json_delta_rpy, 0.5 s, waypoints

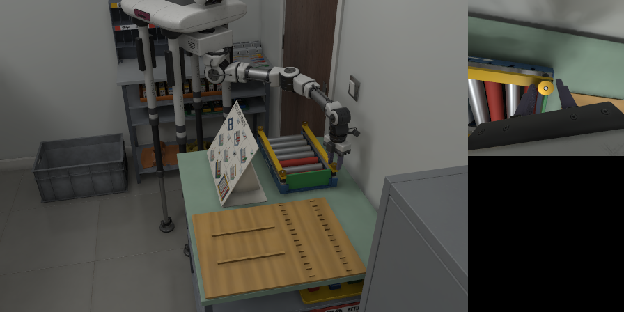R 919 59 109, 0 0 -100, 99 -15 0, 40. Base. Camera 1837 -1281 1169, -64 55 -54, 66 75 -2

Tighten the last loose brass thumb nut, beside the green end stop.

{"arm": {"position": {"x": -0.2, "y": 0.3, "z": 0.7}, "rotation": {"roll": -0.3, "pitch": 0.3, "yaw": 37.6}}, "base": {"forward": -0.1, "left": -0.2, "turn_left": 0.0}}
